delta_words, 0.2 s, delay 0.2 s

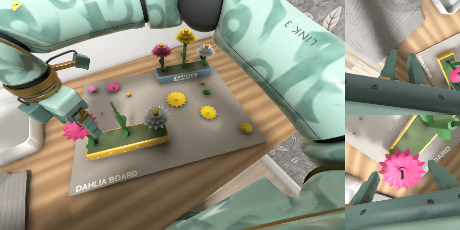R -229 298 186, 0 100 1, 92 0 -40, 92. L -416 197 19, 0 100 0, 48 0 88, 21. Base. Head -24 54. Camera 1228, 0 81 59, 100 0 0

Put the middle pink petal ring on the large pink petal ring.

R right 37 up 29 away 11 ccw 1 L right 9 down 7 away 26 cw 1 tipleft 1 open 48 B500500500 E501500
